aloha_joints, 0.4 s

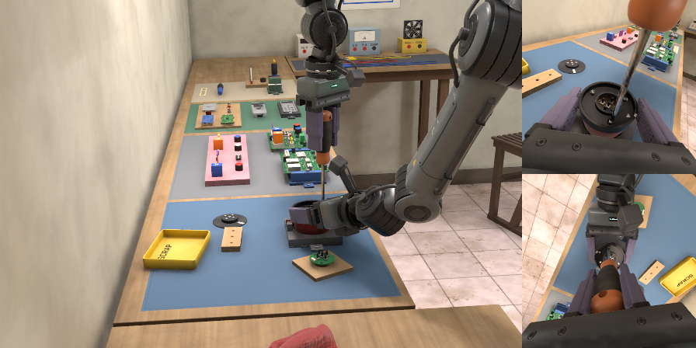R joints 82 -6 -125 93 -56 -10 -121, 328 46 202, 1 0 -100, 76 65 1, 33. L joints 21 28 -98 62 27 26 -138, 342 30 59, 42 -85 -32, -89 -45 0, 81. Torso joints 669. Base. Camera 505 1176 544, -5 -94 -33, -100 7 -4
[0.366, 0.493, -1.709, 1.085, 0.475, 0.447, -2.406, 0.86, 1.439, -0.110, -2.186, 1.626, -0.979, -0.177, -2.116, 0.35, 0.669, 0.000, 0.000, 0.000]

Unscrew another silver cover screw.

[0.366, 0.493, -1.709, 1.083, 0.474, 0.449, -2.405, 0.77, 1.304, -0.041, -2.008, 1.578, -1.167, -0.275, -1.362, 0.21, 0.669, 0.000, 0.000, 0.000]
